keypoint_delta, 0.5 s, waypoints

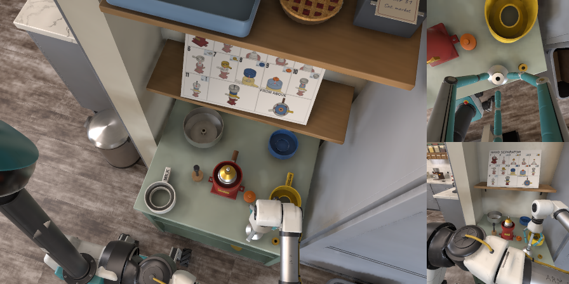R 160 1376 213, 1 100 1, 39 0 -92, 48, tips 0 -30 200, 27 16 199, -26 15 199. Base. Camera 1474, 0 93 38, 100 0 0

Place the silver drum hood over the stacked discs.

R498534498496500502500500494t500500500i500500500m500500500 B500500500
